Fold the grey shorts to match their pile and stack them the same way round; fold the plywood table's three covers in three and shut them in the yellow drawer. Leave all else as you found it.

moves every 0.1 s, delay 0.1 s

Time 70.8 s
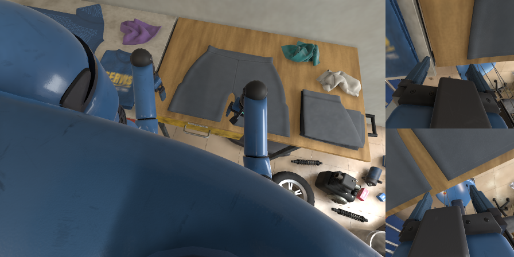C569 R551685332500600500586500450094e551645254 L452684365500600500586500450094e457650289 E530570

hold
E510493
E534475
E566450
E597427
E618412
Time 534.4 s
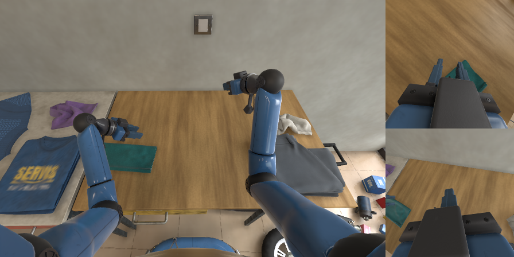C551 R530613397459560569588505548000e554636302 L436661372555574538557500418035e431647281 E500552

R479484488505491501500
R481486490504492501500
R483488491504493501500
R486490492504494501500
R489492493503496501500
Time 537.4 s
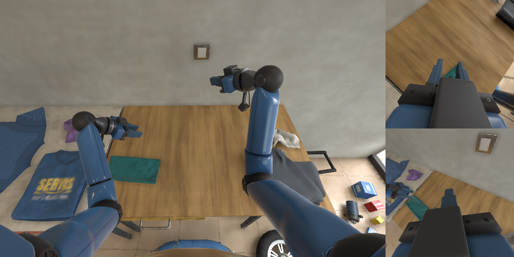C551 R517601390444550566577500564000e551635303 L436659372555574538557500418035e431647281 E500552

R500489499e500486495 L500489500e501483498
R500496499
R500499500 L500499500
hold
hold
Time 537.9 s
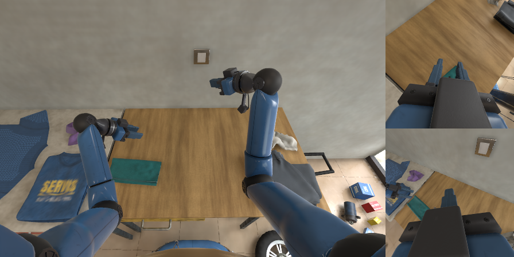C551 R517603390444551566577500564000e551636301 L436661372555574538557500418035e431647281 E500552

hold
hold
hold
hold
hold
hold
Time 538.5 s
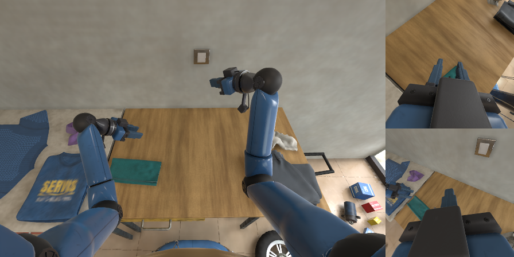C551 R517603390444551566577500564000e551636302 L436661372555574538557500418035e431647281 E500552

hold
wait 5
R500502500 L500502500
R500508500e500509499 L500508500e500508500
R500514499e500516500 L500514499e500516500
R500519500e500520500 L500519499e500520500
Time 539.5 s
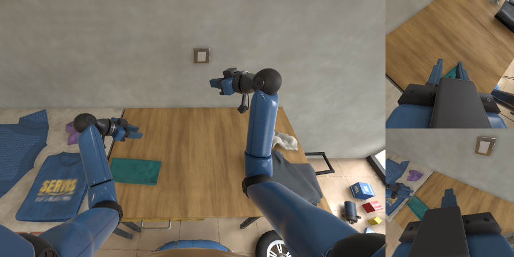C551 R517604390444551566577500564000e551635301 L436661372555574538557500418035e431646281 E500552

R500523501e500522498 L500523500e500520499
R500524500e500522497 L500524500e500521499
R500521499e500521498 L500522500e500520500
R500520499e500521499 L500520500e500520500
R500519500e500520500 L500519499e500520500
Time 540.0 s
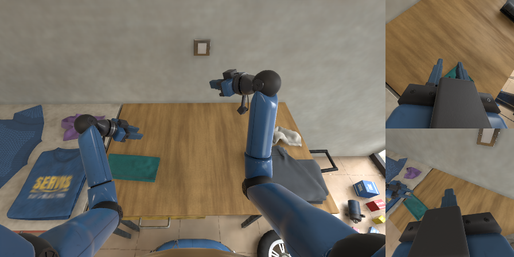C551 R517605390444551566577500564000e551636300 L436663372555574538557500418035e431646280 E500552

R500518500e500519501 L500518499e500520500
R500518500e500519500 L500518500e500519501
R500519500e500520499 L500519500e500519501
R500519500e500520500 L500519500e500519500
R500519499e500520499 L500519500e500520500
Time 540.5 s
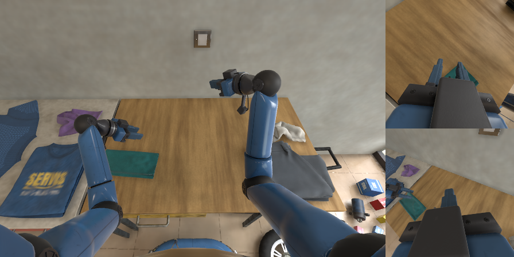C551 R517605390444550566577500564000e551636300 L436662372555574538557500418035e431646280 E500552

R500518499e500520500 L500518500e500519501
R500518500e500520500 L500518499e500520500
R500519500e500520500 L500519499e500520500
R500518500e500519501 L500518500e500520501
R500512500e500516504 L500512500e499518503
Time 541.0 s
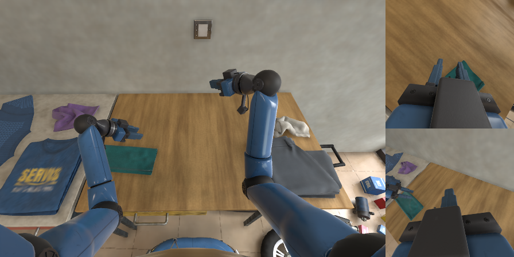C551 R517605390444551566577500564000e551636300 L436662372555574538557500418035e431646280 E500552

R500506500e500509503 L500506500e500511502
L500501500
hold
hold
hold
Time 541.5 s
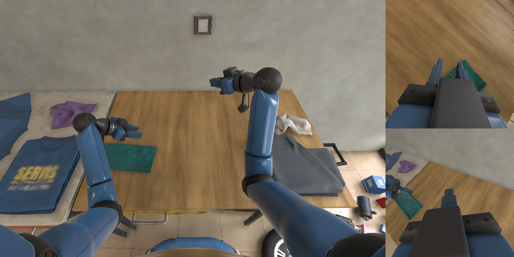C551 R517603390444550566577500564000e551636302 L436660372555574538557500418035e431647281 E500552

R501500500500500500514
R502501500500501500507
R504502500499502500509
R508504500498504500500
R512506500497505499511
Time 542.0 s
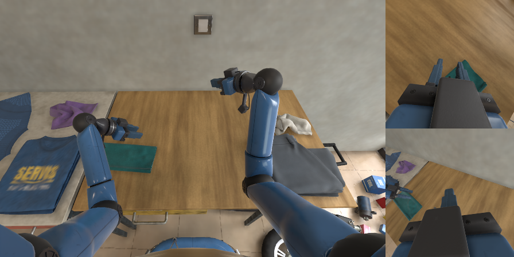C551 R518604390446551567578501562002e551636301 L436660372555574538557500418035e431647281 E500552

R516508500496506499500
R519510501495508499504
R522512501494510499500
R524513501493511499504
R526514502493511498500
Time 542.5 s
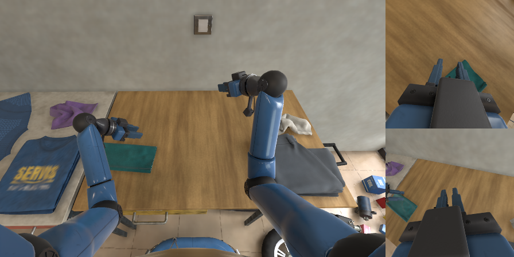C551 R528609390457558569587505550019e553637300 L436660372555574538557500418035e431647281 E500552

R529516502492512498503
R531517501492514498500
R532518501491514498504
R534518502491514498500
R535518502491515498504
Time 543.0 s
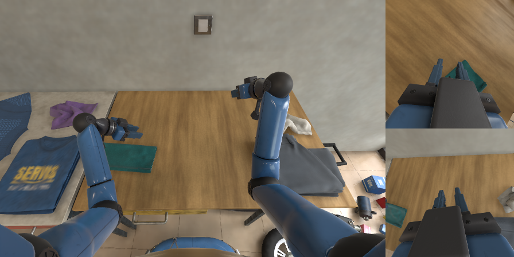C551 R545619391477571567596508525026e555638300 L436660372555574538557500418035e431647281 E500552

R535519502490516498500
R536519502490516497504
R536519502490516497500
R536519502490516498504
R536519502490515498500
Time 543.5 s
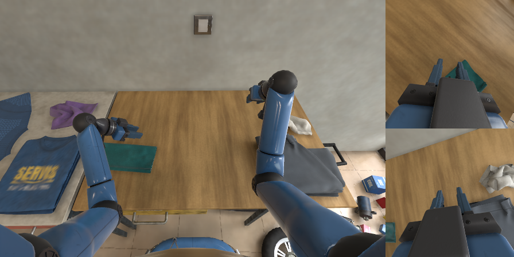C551 R565630393499583556600506494038e559636302 L436660372555574538557500418035e431647281 E500552

R535519502491515498503
R534518501491515498500
R533517501491514498504
R531516502492514498500
R529516501492513498504
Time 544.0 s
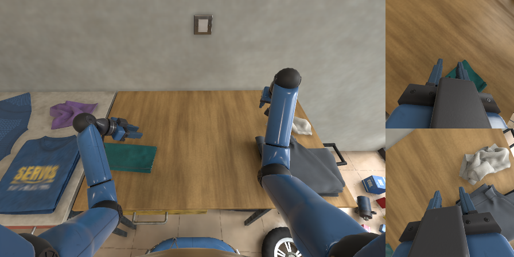C551 R585640394515591538594499466045e563632306 L436660372555574538557500418035e431647281 E500552

R527514501493512498500
R525513501494511498504
R523511501494509498500
R519510501495508499503
R515508501496507499500
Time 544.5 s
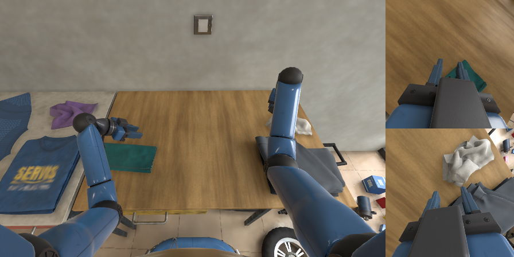C551 R599648395524595521585490447056e567626311 L436660372555574538557500418035e431647281 E500552

R513506500496506499504
R509504500498504499500
R505503500499502499500
hold
R501499500
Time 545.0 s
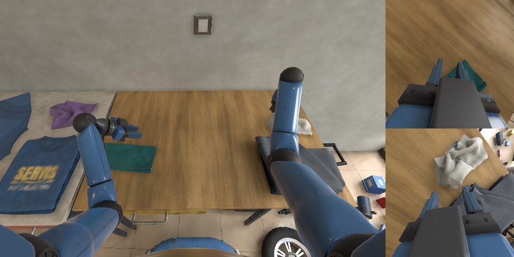C551 R604651395527595514580486441060e570623314 L436661372555574538557500418035e431647281 E500552

hold
hold
R501502500500498501503
R504504499500496502505
R507507498501493503500
R509510498501490504507
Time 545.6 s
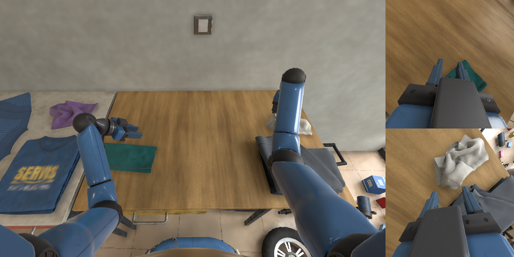C551 R605652395525596516583488445060e571623313 L436661372555574538557500418035e431647281 E500552

R511513498501488505500
R512515498502487506500
R512516498502488505500
R511517499501489504505
R508516500501492503500
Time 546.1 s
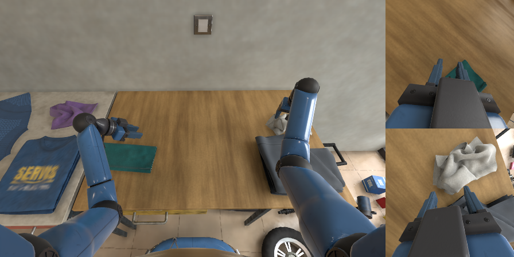C551 R612661394510597523594498467072e577625309 L436660372555574538557500418035e431647281 E500552

R505515501501495502500 L500500500
R503516502500497501500
R503516503
R502517504
R501519504
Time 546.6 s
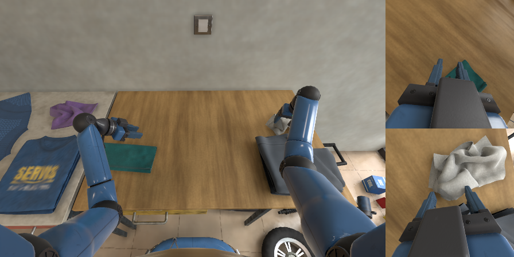C551 R614670395507597523596500472072e579625309 L436661372555574538557500418035e431647281 E500552

R501518503
R502516503
R501512502
R500507501
R500503500
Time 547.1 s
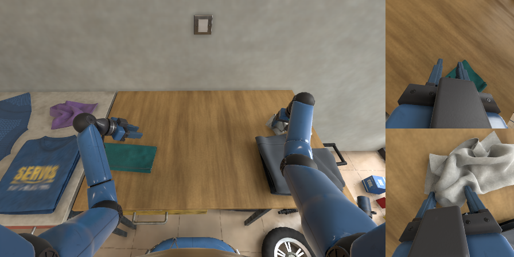C551 R615679397507597523596500472072e579623309 L436661372555574538557500418035e431647281 E500552

hold
R500500500
hold
R500500500500500500490
R500499500500500500490
R500499500500500500490
hold
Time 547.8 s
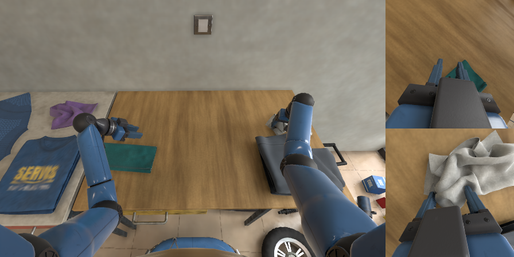C551 R615679397507597523596500472071e579623310 L436661372555574538557500418035e431647281 E500552

R500500500500500500490
R500500500500500500490
hold
hold
hold
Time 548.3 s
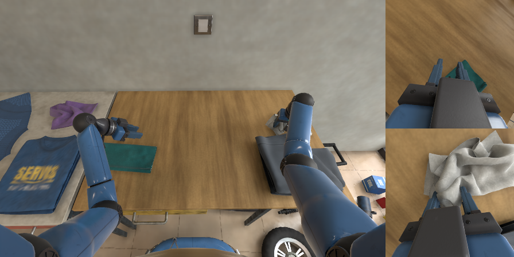C551 R615679397507597523596500472052e579623310 L436661372555574538557500418035e431647281 E500552

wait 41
R500499499500500500490
R500499499500500500490
R500500500500500500490
R500500500500500500490
R500500500500500500490
hold
R500500500500500500497
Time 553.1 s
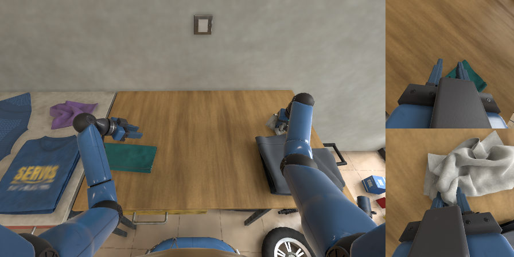C551 R615679397507597523596500472032e579623310 L436661372555574538557500418035e431647281 E500552

hold
R500499500500500500490
R500499500500500500490
R500500500500500500490
hold
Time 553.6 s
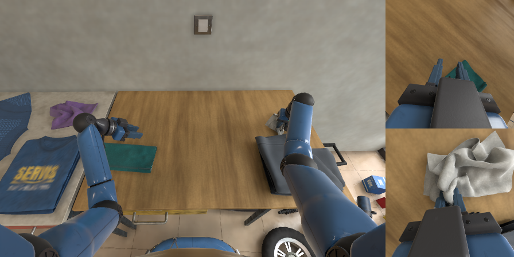C551 R615679397507597523596500472020e579623310 L436661372555574538557500418035e431647281 E500552

hold
R500500499500500500495
R500500499500500500495
hold
hold
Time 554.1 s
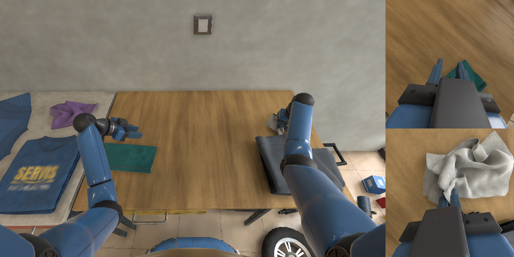C551 R615679397507597523596500472008e579623310 L436661372555574538557500418035e431647281 E500552

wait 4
R500497501501500501500
R499492501501499501500
R498486502502497500500
R497481503503496500500
R497475503504495501500
R497470503505494501500
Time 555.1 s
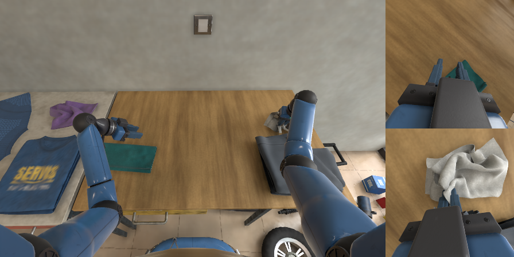C551 R614673398506596527597501475008e579624309 L436661372555574538557500418035e431647281 E500552

R496466504506494501500
R495464505506493502500
R494462506506492502500
R493460506507492501500
R493460505507492501500
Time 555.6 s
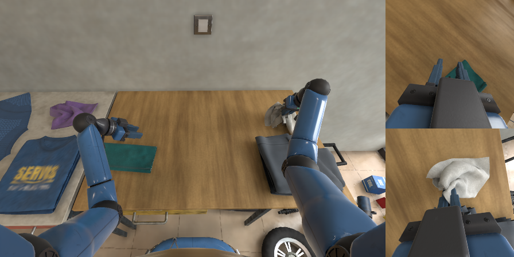C551 R612654400499593537599506489008e581624309 L436661372555574538557500418035e431647281 E500552

R492461505507492502500
R492463506506492502500
R491465506506492502500
R490468506506492502500
R489471505506492501500
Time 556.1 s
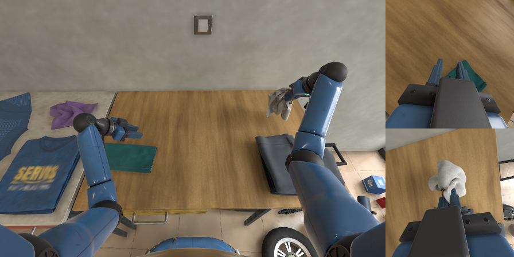C551 R607633404490587548599509505008e583620311 L436661372555574538557500418035e431647281 E500552

R485474504506493501500
R481475504506493501500
R475477503506493501500
R469477502506493502500
R463477501506493502500
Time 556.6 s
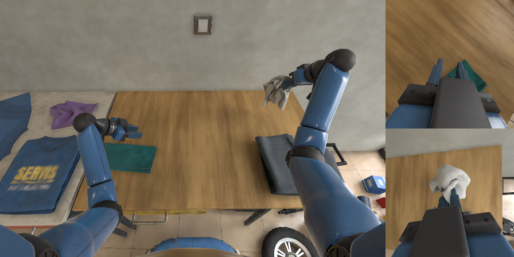C551 R597619406481581556598509520008e582618313 L436661372555574538557500418035e431647281 E500552

R460478500506493501500
R458480498506493501500
R457480498506493502500
R458482498505493502500
R459485497505493501500
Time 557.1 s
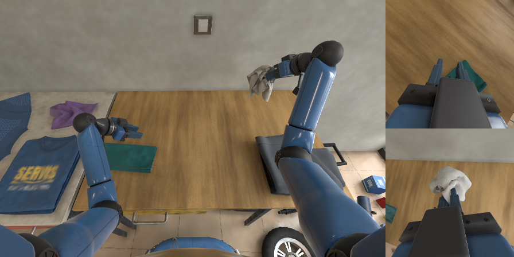C551 R575607406472573562594509533008e574620315 L436661372555574538557500418035e431647281 E500552

R462488496505494501500
R465490496505494501500
R468492495505494501500
R470494493505494502500
R470495492505494502500
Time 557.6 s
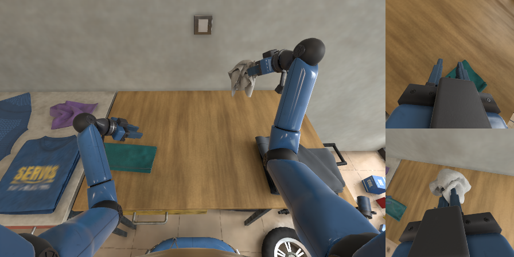C551 R554600404463567565589506545008e566622315 L436661372555574538557500418035e431647281 E500552

R468494491505494501500
R468495490504494501500
R469496490504494501500
R470496490505494501500
R471496489505495501500
